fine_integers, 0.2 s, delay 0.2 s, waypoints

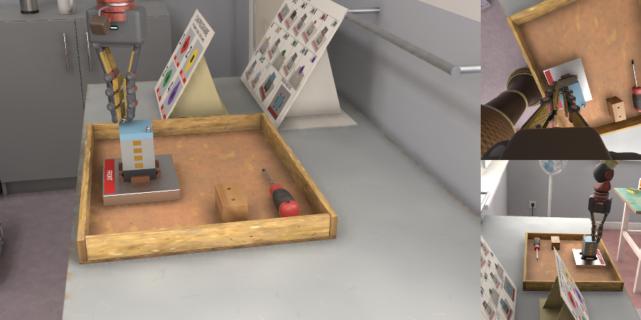R 468 219 138, 0 0 -100, 99 -16 0, 7. Base. Camera 616 -842 494, 5 92 -40, 100 -5 0
46828,21853,13792,23926,20323,-14,734,0,0,0

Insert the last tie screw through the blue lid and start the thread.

47174,21436,13614,30539,7258,-43,0,42,56,0
